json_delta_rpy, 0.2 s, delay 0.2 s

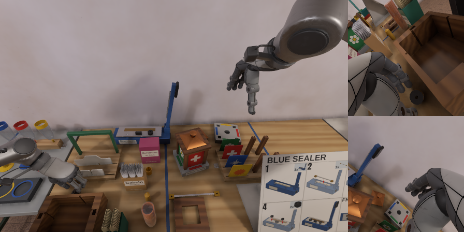R 509 -237 410, 0 0 -100, 100 0 0, 104, tips 9 -10 133, 25 112 135, 7 113 135, -11 113 131. L 481 364 37, 0 0 -100, 17 99 0, 36, tips 14 -24 134, 26 -77 136, 7 -77 135, -11 -43 71. Base. Head -6 40. Camera 140 -8 669, 76 -8 -65, -10 -100 0

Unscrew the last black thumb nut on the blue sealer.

{"left": {"position": {"x": 1.0, "y": 0.8, "z": 7.8}}}
